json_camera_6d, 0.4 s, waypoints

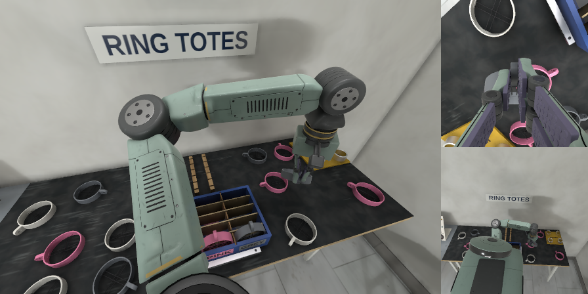R 226 78 472, 5 74 67, -94 -19 29, 7. Base. Head -13 40. Camera 550, 0 -77 -64
{"arm": {"position": [0.226, 0.078, 0.472], "rotation": [-0.345, 0.640, -0.687, -0.937, -0.193, 0.291], "gripper": 0.007}, "base": [0.000, 0.000, 0.000], "head": [-0.226, 0.699]}

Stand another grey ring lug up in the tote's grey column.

{"arm": {"position": [0.146, 0.066, 0.424], "rotation": [-0.076, 0.260, -0.963, -0.997, -0.001, 0.079], "gripper": 0.000}, "base": [0.000, 0.000, 0.000], "head": [-0.226, 0.699]}
